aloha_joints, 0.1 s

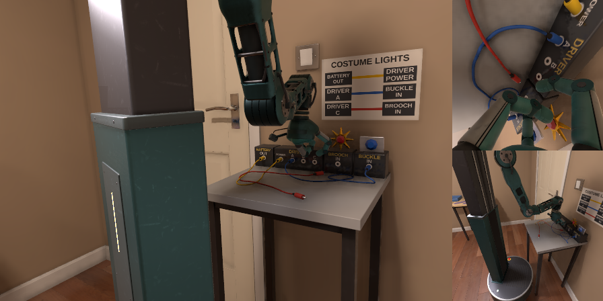R joints -28 15 92 2 -113 15, 489 195 60, 54 13 -83, 81 19 56, 35, tips 0 30 106, 21 12 136, -20 12 136. Torso joints 731. Base. Camera -265 -487 273, 52 84 -18, 84 -54 -5
[-0.482, 0.269, 1.610, 0.033, -1.980, 0.265, 0.24, 0.000, 0.030, 0.106, 0.021, 0.012, 0.136, -0.020, 0.012, 0.136, 0.731, 0.000, 0.000, 0.000]

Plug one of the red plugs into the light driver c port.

[-0.485, 0.292, 1.564, 0.068, -1.983, 0.436, 0.24, 0.000, 0.029, 0.106, 0.021, 0.012, 0.136, -0.020, 0.012, 0.136, 0.731, 0.000, 0.000, 0.000]
